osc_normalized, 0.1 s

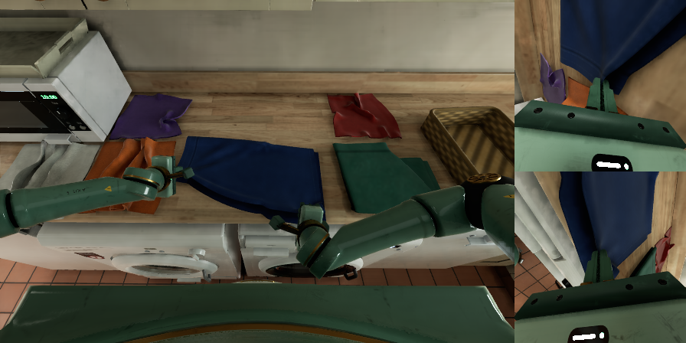R 338 -128 943, 68 -5 -73, 72 -9 68, 2. L 483 255 947, 68 -5 -73, -73 5 -68, 3. Base. Head 0 56. Camera 96 0 1520, 56 0 -83, 0 -100 0

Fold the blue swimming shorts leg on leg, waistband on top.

[0.000, 0.000, 0.000, 0.000, 0.000, 0.000, 0.99, 0.000, 0.000, 0.000, 0.000, 0.000, 0.000, 0.99, 0.000, 0.000, 0.000, 0.000, 0.000]
